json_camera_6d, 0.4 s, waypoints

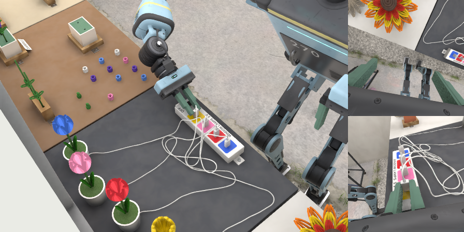R 56 -20 1143, 57 82 -10, -79 51 -34, 15. L 324 43 728, 7 62 78, -72 -51 47, 110. Base. Camera 1718, -7 -62 -78
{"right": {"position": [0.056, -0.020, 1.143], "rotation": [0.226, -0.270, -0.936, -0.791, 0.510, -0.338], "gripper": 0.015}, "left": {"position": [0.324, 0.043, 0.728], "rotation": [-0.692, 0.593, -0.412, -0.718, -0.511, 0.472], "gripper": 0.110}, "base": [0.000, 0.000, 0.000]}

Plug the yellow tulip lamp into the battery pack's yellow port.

{"right": {"position": [0.058, -0.013, 1.151], "rotation": [0.228, -0.259, -0.939, -0.790, 0.514, -0.333], "gripper": 0.000}, "left": {"position": [0.323, 0.044, 0.728], "rotation": [-0.692, 0.593, -0.411, -0.718, -0.511, 0.472], "gripper": 0.110}, "base": [0.000, 0.000, 0.000]}
